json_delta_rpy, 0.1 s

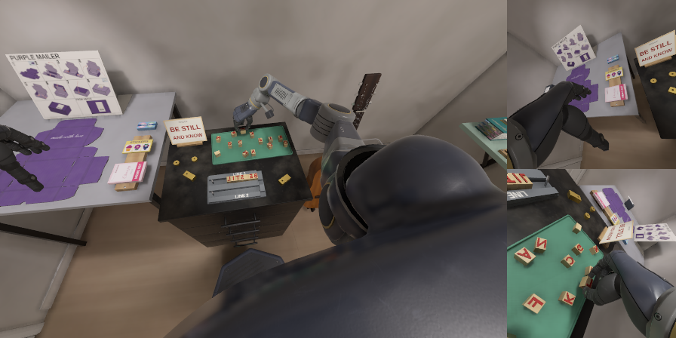R 636 -297 871, 14 -4 -99, 26 96 0, 10, tips 15 29 124, 16 64 125, 6 44 71, -10 40 63, -21 39 57. L 512 264 1141, 0 0 -100, -100 0 0, 96, tips 15 12 123, 21 -106 124, 4 -106 125, -13 -107 122, -28 -104 102. Base. Head -31 57. Camera 95 -36 1447, 46 -28 -84, -51 -86 0

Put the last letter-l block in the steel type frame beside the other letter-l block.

{"right": {"position": {"x": -9.1, "y": 8.9, "z": 8.8}, "rotation": {"roll": 0.0, "pitch": -0.1, "yaw": -4.6}, "grip": 0.00}}
